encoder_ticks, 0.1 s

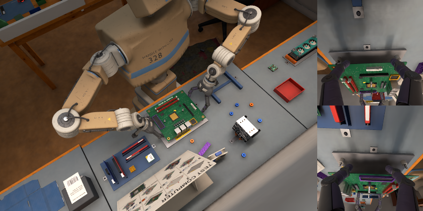R joints 104 68 -122 134 -48 -3 -19, 284 -255 853, 8 42 -91, -98 18 0, 81, tips 0 -51 147, 0 46 148. L joints 95 12 -108 103 -49 3 -8, 328 -3 853, -7 -40 -91, 99 -17 0, 100, tips 0 59 146, 0 -58 147. Torso joints 470. Base. Camera 644 -465 1866, -39 27 -88, 68 73 -8
3233,2817,661,3567,1503,2018,1826,81,0,-51,147,0,46,148,3131,2182,822,3221,1496,2085,1954,100,0,59,146,0,-58,147,470,0,0,2048

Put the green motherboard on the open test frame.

3231,2828,659,3565,1501,2019,1811,92,0,-55,146,0,53,147,3125,2169,825,3214,1501,2078,1957,101,0,59,147,0,-58,147,470,0,0,2048
